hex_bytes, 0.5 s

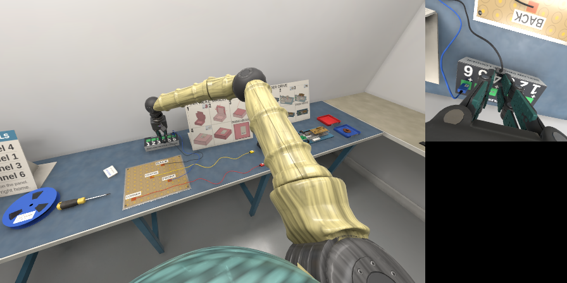R -304 598 728, -4 99 12, -95 -1 -30, 17. Base. Head -25 41. Camera 681, 0 66 75, 100 0 0

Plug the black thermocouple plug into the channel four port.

79C8037B68116887FFEFF800800800800800
